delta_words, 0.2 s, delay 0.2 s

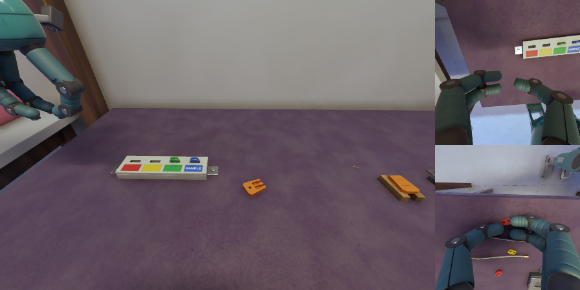R 519 241 36, 0 100 0, -100 0 -6, 9, tips 0 -15 129, 12 12 131, -12 11 130. L -240 109 220, 0 100 -1, 98 0 -18, 18, tips 0 18 130, 12 -17 131, -12 -17 130. Base. Head 0 36. Camera 241, 0 59 81, 100 0 0

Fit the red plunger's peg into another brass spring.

R down 1 close 9t500503499i500497499m500497499 L right 0 open 1t500501500i500500500m500500500 B500500500 E500499
